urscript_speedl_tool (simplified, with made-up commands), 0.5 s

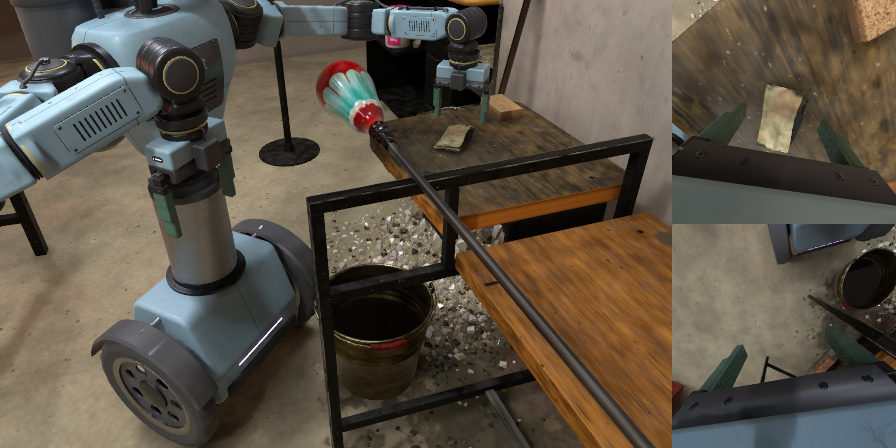R -223 431 696, 0 100 0, 50 0 87, 110. L 266 554 1258, 0 100 0, 89 0 -46, 100. Camera 1230, -3 56 83, 100 6 0

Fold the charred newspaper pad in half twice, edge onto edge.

right: speedl(in_tool([0.000, 0.000, 0.000, 0.00, 0.00, 0.00]), a=5)
right: rq_move(0)
left: speedl(in_tool([0.017, -0.001, -0.152, 0.00, 0.00, 0.00]), a=5)
left: rq_move(3)
